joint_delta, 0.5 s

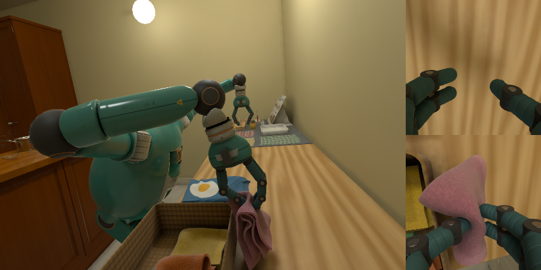R joints 106 115 -64 109 104 -80 24, 482 -450 921, 26 1 -96, 96 -1 26, 7, tips 0 -9 145, 12 14 146, -12 15 147. L joints 143 102 -89 111 -67 102 39, 438 359 970, 0 0 -100, 100 -1 0, 36, tips 0 27 145, 12 -26 147, -12 -26 147. Torso joints 320. Base. Camera 512 -887 1156, -24 95 -18, 97 22 -12

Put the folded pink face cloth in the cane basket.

R482600480600528553497493t500515493i500488495m500486495 L500500500500500500500501t500500500i500500500m500500500 B500500500
